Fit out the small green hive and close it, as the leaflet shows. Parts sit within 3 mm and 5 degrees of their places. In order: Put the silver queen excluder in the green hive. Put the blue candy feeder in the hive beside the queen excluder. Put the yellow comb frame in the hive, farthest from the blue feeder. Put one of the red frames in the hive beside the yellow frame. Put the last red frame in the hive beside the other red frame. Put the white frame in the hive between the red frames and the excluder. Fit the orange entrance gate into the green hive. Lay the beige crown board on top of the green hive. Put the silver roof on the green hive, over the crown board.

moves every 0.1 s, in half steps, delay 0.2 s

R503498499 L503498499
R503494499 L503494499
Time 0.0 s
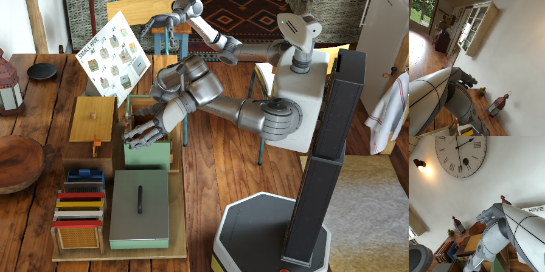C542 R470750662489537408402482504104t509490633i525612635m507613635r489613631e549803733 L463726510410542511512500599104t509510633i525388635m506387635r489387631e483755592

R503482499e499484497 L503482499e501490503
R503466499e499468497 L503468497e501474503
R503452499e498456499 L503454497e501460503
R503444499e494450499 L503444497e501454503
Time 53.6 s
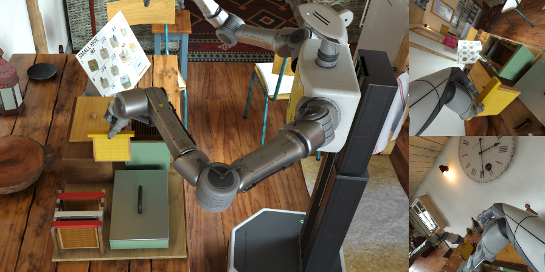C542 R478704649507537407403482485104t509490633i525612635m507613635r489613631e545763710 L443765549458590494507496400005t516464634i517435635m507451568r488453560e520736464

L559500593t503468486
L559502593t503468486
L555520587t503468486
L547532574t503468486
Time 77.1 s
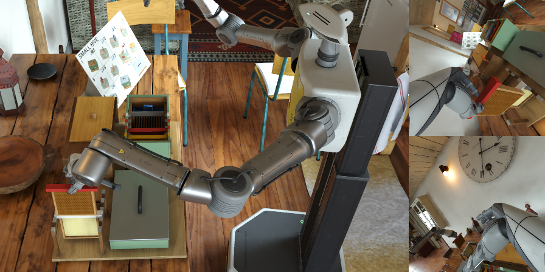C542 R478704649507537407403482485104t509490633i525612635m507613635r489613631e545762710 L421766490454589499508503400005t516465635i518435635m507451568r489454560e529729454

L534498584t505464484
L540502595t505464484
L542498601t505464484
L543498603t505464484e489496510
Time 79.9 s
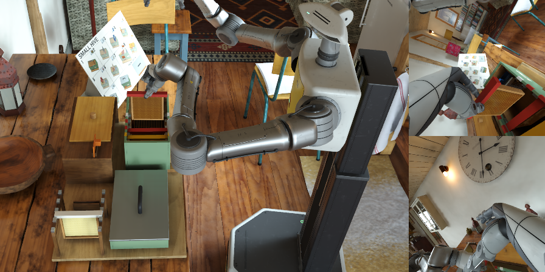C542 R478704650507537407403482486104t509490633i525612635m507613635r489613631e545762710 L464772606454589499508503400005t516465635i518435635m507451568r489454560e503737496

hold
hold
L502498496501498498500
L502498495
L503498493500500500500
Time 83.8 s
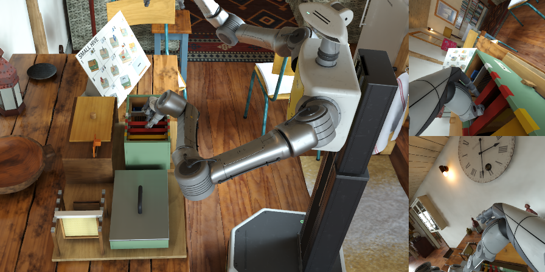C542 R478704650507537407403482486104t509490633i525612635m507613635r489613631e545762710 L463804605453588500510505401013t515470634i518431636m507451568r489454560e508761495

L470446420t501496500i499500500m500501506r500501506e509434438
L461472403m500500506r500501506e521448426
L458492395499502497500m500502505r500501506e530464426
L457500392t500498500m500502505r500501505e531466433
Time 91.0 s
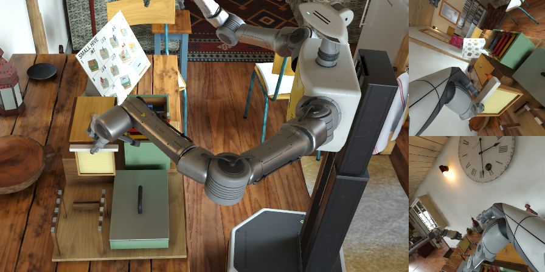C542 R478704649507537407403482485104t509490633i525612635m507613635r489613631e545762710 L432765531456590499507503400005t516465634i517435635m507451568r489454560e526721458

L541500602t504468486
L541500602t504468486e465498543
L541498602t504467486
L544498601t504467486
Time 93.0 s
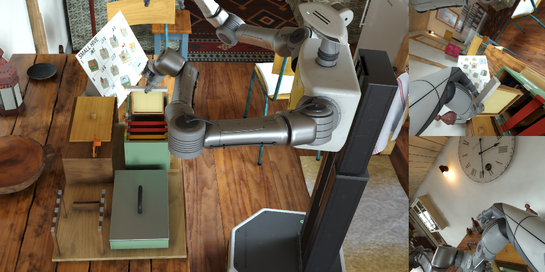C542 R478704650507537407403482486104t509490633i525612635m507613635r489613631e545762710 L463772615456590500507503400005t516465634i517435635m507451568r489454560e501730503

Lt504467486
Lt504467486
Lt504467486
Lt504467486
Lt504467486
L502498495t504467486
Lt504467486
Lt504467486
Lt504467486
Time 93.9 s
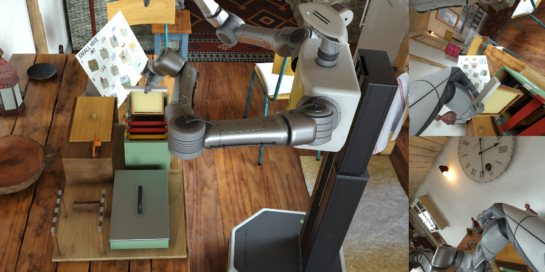C542 R478704650507537407403482486104t509490633i525612635m507613635r489613631e545762710 L463772615456590500507503400005t516465634i517435635m507451568r489454560e501730503

Lt504467486
L503512499t504467486
L502534501500498500500t504467486
L500558500t504467486
L500576500502498501500t504467486
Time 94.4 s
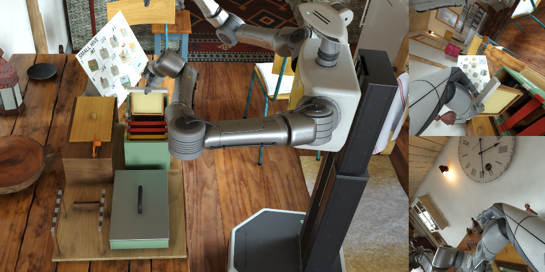C542 R478704650507537407403482486104t509490633i525612635m507613635r489613631e545762710 L463775615456590499508503400005t516465634i517435635m507451568r489454560e501732503

L501588498t504467486
L503590497t504467486
L503578497t504467486e506554505
L503562497t504467486
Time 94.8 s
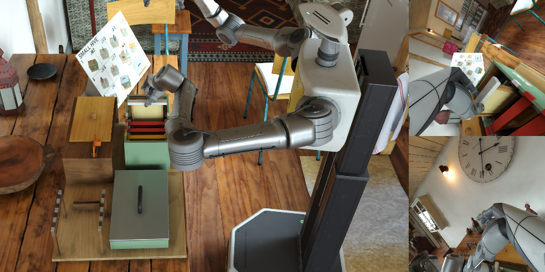C542 R478704650507537407403482486104t509490633i525612635m507613635r489613631e545762710 L463793615456590500509504400005t516465634i517435635m507451568r489454560e502746504

L502542496t504467486
L503532497t504467486
L503524499t504467486
L503522499t504467486
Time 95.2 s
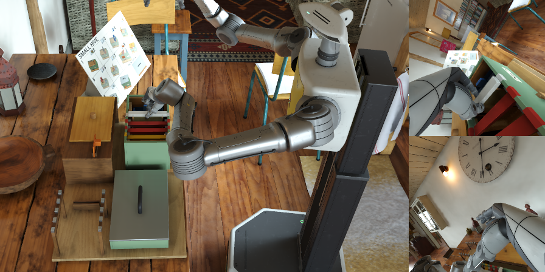C542 R478704650507537407403482486104t509490633i525612635m507613635r489613631e545762710 L463803615456590500509504400005t516465634i517435635m507451568r489454560e503751504

L501516498t504467486
L502506496t504467486
Lt504467486
Lt504467486
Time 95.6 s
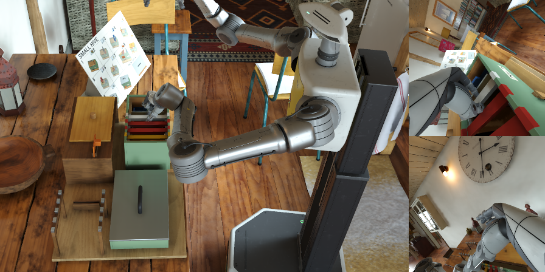C542 R478704650507537407403482486104t509490633i525612635m507613635r489613631e545762710 L463808615456590500509504400005t516465634i517435635m507451568r489454560e504755504

Lt504467486
Lt501483494i502517494
Lt500500499i500501500
Lt500501500i500499500
hold
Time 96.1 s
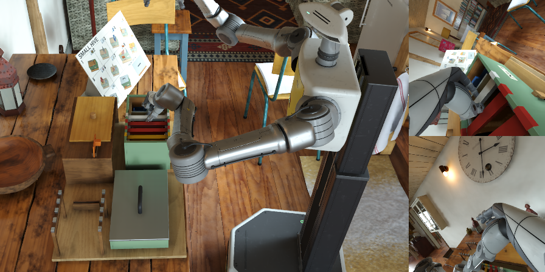C542 R478704650507537407403482486104t509490633i525612635m507613635r489613631e545762710 L463807615456590500509504400006t516465634i517435635m507451568r489454560e504755504

Lt500501500i500500499
hold
Lt499503500i500498500
Lt499504500i500498500
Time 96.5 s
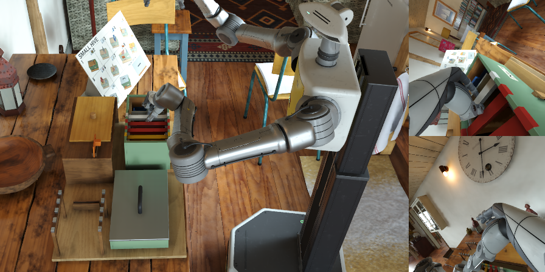C542 R478704650507537407403482486104t509490633i525612635m507613635r489613631e545762710 L463807615456590500509504400008t516466634i517432635m507451568r489454560e504755504

L501482498t499505500
L502454496
L494430484m500500501r500501501
L480424462499500502500t500500501m500501505r500502505
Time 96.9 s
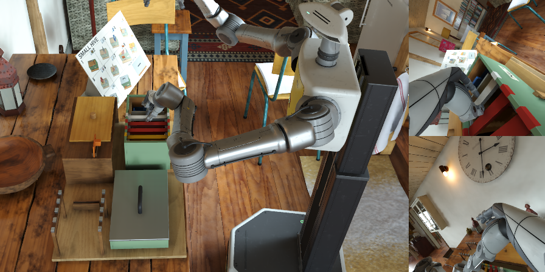C542 R478704650507537407403482486104t509490633i525612635m507613635r489613631e545762710 L463803615456590500509504400013t515470633i517430635m507451568r489454560e503753504

L462440439499500506500t500499501m500501504r500501506
L451468420500500509500m500501507r500501506
L444490411499500511500t500499500m500500505r500501506
L443498408498502510500t500499500m500499504r500501505e520480441
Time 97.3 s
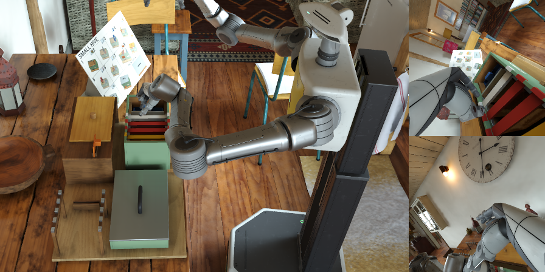C542 R478704650507537407403482486104t509490633i525612635m507613635r489613631e545762710 L456792604452588500508504400012t515469634i517430635m507453573r489455566e504743494

L443498408498502510500m500500502e521478444
L443498408499500511500m500500502e522480446
L445500409500500509500m500500502
L440498411498500510500m500500502
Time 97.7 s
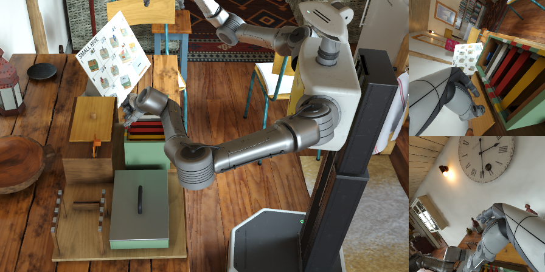C542 R478704650507537407403482486104t509490633i525612635m507613635r489613631e546762710 L443791585446584499507504400011t515469634i517430635m507453577r489456571e509739482

L441500427498500508500m500500502
L442504454
L455504479499500502500
L477500494
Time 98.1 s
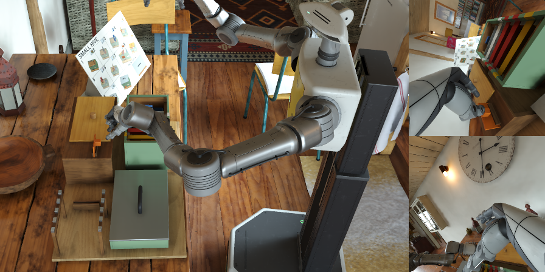C542 R478704649507537407403482486104t509490633i525612635m507613635r489613631e546762710 L431792570442581499507504400011t515469634i517430635m507453580r489456571e512736476

hold
hold
hold
L503500499
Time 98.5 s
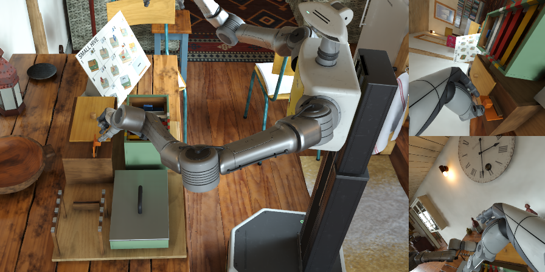C542 R478704650507537407403482486104t509490633i525612635m507613635r489613631e546762710 L427792569442581499506503400011t515469634i517430635m507453580r489456571e511735478

hold
hold
hold
hold
L504498500
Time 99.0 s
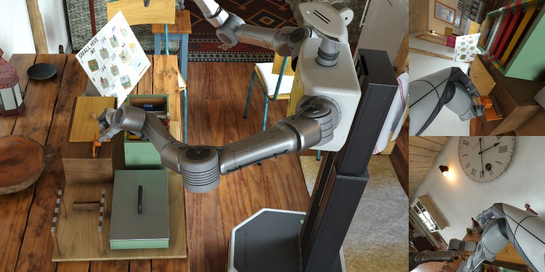C542 R478704650507537407403482486104t509490633i525612635m507613635r489613631e546762710 L427792569441581499507503400011t515469634i517430635m507453580r489456571e511735478

hold
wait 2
L487508499502500501500
L477518498
L481524498
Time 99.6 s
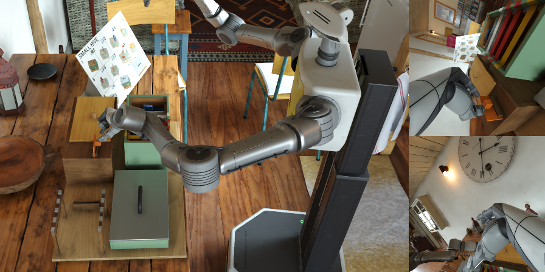C542 R478704649507537407403482486104t509490633i525612635m507613635r489613631e546762710 L426793570441581499507503400011t515469634i517430635m507453580r489456571e511735478

L494524499
L503524499
L505520498
L503512497
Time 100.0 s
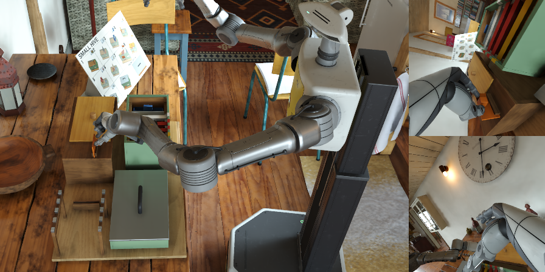C542 R478704650507537407403482486104t509490633i525612635m507613635r489613631e546762710 L424798570441581499507504400011t515468634i517430635m507453580r489456571e510739480

L503504499
hold
hold
Lt500498500
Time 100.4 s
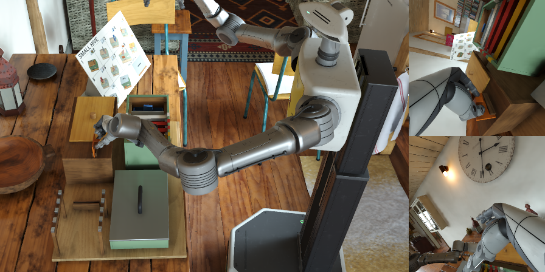C542 R478704650507537407403482486104t509490633i525612635m507613635r489613631e546762710 L424800570441581499507504400011t515469634i517430635m507453580r489456571e510740480

Lt501495500i500504500
Lt501495500
Lt501495500i500504500
Lt501496500i500504500
Lt500499500i500501500
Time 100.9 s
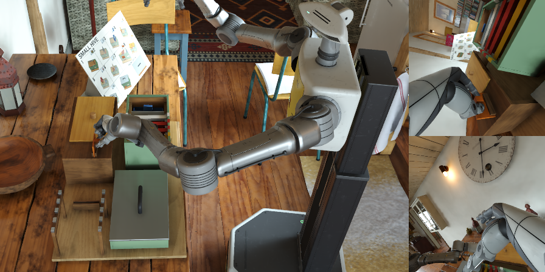C542 R478704650507537407403482486104t509490633i525612635m507613635r489613631e546762710 L424800570441581499507504400005t516464634i517433635m507453580r489456571e510740480

Lt501494498i501506498m500500499r500500499
Lt501489496i502511496m500500496r500500497
L503496499t501486495i502514495
L503482499t501487496i502513496m500500497r500500497
L504462500t501486496m500500497r500500497
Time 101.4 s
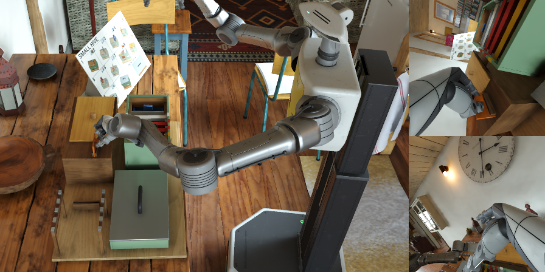C542 R478704650507537407403482486104t509490633i525612635m507613635r489613631e546762710 L424800570441581499507504400002t516462634i517435635m507453577r489456568e510740480

L514442502t501486496m500500497r500500497
L529434509t501486496m500500497r500499497
L559452520t501487495m500500497r500499497
L585476530501498498500t501487495m500500497r500499497
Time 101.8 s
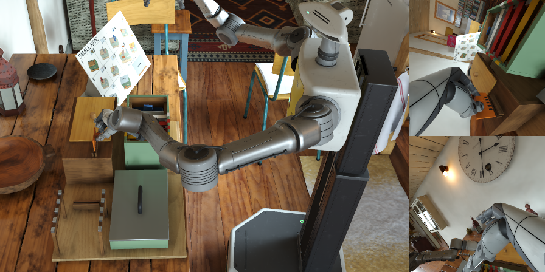C542 R478704649507537407403482486104t509490633i525612635m507613635r489613631e546762710 L426790571441581499507504400002t517462634i517435635m507452573r489456565e511734478

L600494537t501487495i502514495m500500497r500499497
L603498539499500497500t501487496m500500497
L603500539t501487496m500499498r500499498e500516500
L603500540t501487496i502513496r500499499e498516505
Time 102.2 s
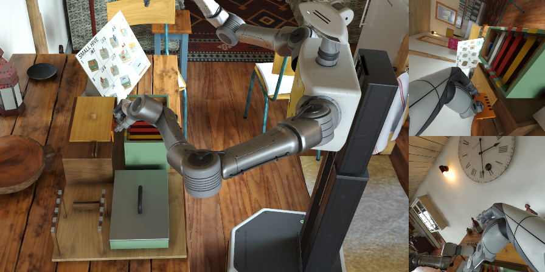C542 R478704649507537407403482485104t509490633i525612635m507613635r489613631e546762710 L445787578442581499507504400002t517462634i517435635m507452569r489454561e513738475

L603502539502500496500t501486496e497526512
L603496539502500496500t501486496
L603502539t501487496
L602500538499500497500t501487495
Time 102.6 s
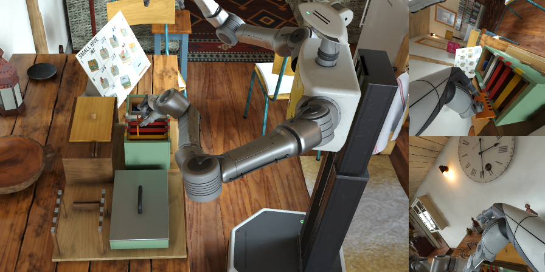C542 R478703650507537407403482486104t509490633i525612635m507613635r489613631e545762710 L463787585443582499508504400003t517462634i517435635m507451568r489454560e513741475

L601500540t501487495
L597506538499500497500t501487496
L578534531t501487496e489544539
L555564523499500497500t501487496e498560528
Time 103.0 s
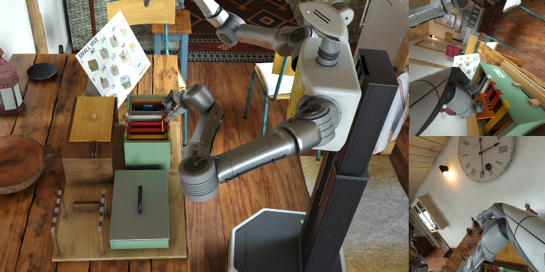C542 R478704650507537407403482485104t509490633i525612635m507613635r489613631e546762710 L487788595444583499508504400003t517462634i517435635m507451568r489454560e510749483

L522588510t501487496e513574515
L496596500t501487496e522572499
L486586496t501487496e523558493
L488566497502502501500t501487496e520544496
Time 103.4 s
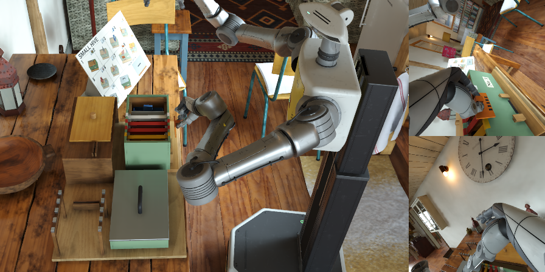C542 R478704650507537407403482486104t509490633i525612635m507613635r489613631e545762710 L493804598445584498508503400003t517462634i517435635m507451568r489454560e512763487

L495538498t501487496
L499514497t501487496
L501500498t501487496
Lt501487496
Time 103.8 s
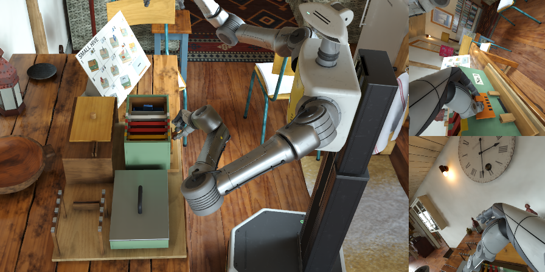C542 R478704650507537407403482486104t509490633i525612635m507613635r489613631e545762710 L491814598445583499507503400003t517462634i517435635m507451568r489454560e514769486

Lt501487496
Lt501487496
Lt501487496
L499502497494500504500t501487496
L498508499490500508500t501487496
L497510501490500508500t501487496
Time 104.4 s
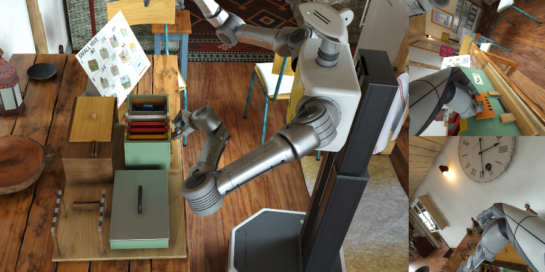C542 R478704650507537407403482486104t509490633i525612635m507613635r489613631e545762710 L490814598444583498507502400003t517462634i517435635m507451568r489454560e514769487

L498510499490500507500t501487496
L498510499t501487496
L502512501t501487496
L501510503t501487496
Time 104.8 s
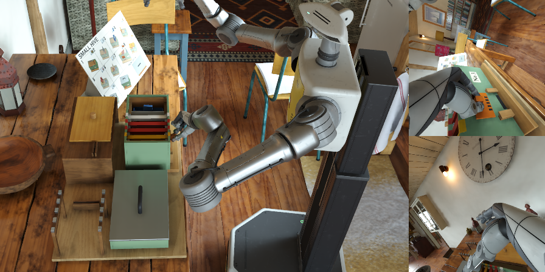C542 R478704650507537407403482486104t509490633i525612635m507613635r489613631e545762710 L490816598440580492507496400003t516462634i517435635m507451568r489454560e513769490

L500504504t501487496
L501502503504500500500t501487496
L501502498506500501500t501487496
L501504494507500499500t501486496
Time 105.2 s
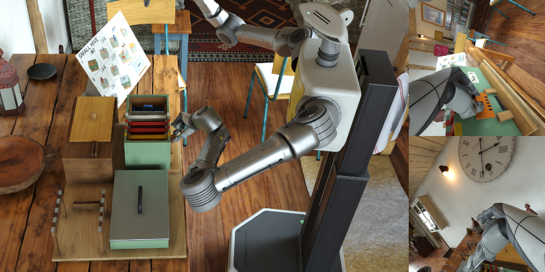C542 R478704650507537407403482486104t509490633i525612635m507613635r489613631e545762710 L489818599440580493507497400003t516462634i517435635m507451568r489454560e513771491

L501506494507500499500t501486496
L501506494507500499500t501487496
L501504494507500499500t501487495
L502502496t501487495i502513495
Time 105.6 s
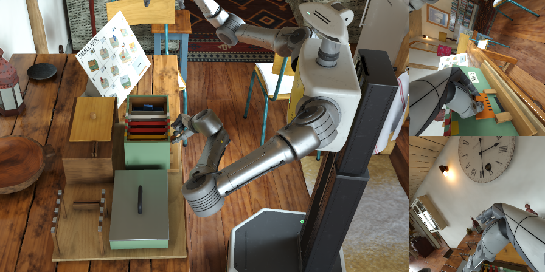C542 R478704650507537407403482486104t509490633i525612635m507613635r489613631e545762710 L489820598441581497507501400003t516462634i517435635m507451568r489454560e516774488

Lt501487496
Lt501487496
Lt501487496
L501500498t501486496
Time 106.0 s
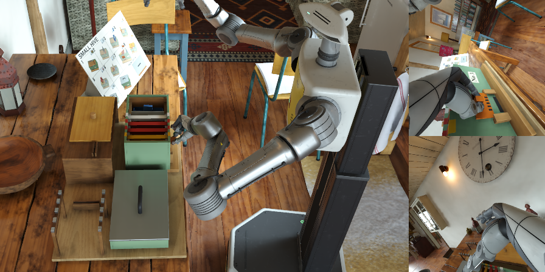C542 R478704650507537407403482486104t509490633i525612635m507613635r489613631e545762710 L489820598441581498507503400003t516462634i518435635m507451568r489454560e517775487

L502510496504500500500t501486496
L502520495507500499500t501487496
L502526495
L502526496503500499500t501487496
L502528496t501487496
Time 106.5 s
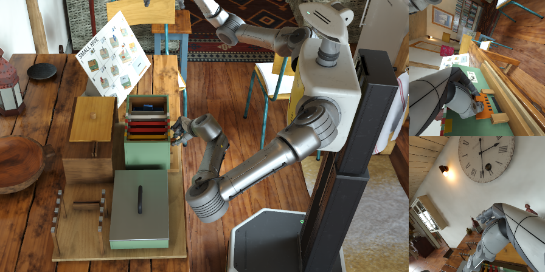C542 R478704650507537407403482486104t509490633i525612635m507613635r489613631e545762710 L489823598442581500507506400003t516462634i518435635m507451568r489454560e519778485

L503524499
L503514499502500501500
hold
hold
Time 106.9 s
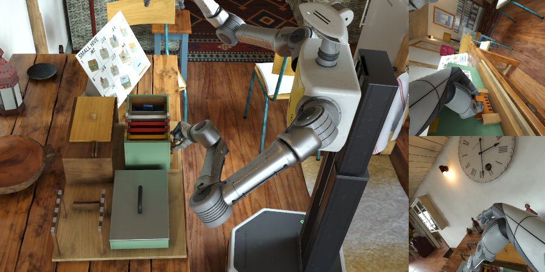C542 R478704650507537407403482486104t509490633i525612635m507613635r489613631e545762710 L490829598442582501507506400003t516462634i518435635m507451568r489454560e522782485

hold
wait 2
L501498498
L499498497
hold
